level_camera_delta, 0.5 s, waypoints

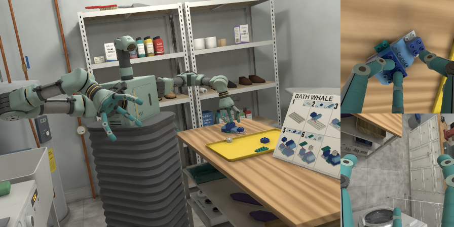R -159 195 963, 69 62 -37, -19 -34 -92, 142, tips 0 -82 147, 71 41 147, -71 41 147. L 308 437 1747, 14 98 -11, 75 -18 -63, 37, tips 0 50 147, 14 -5 144, -13 -6 144. Base. Camera 501, -3 19 98, 99 13 0

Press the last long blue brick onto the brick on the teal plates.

R503500500500500500500 L501492500500500501509t500500500i499489503m498490504 B500500500
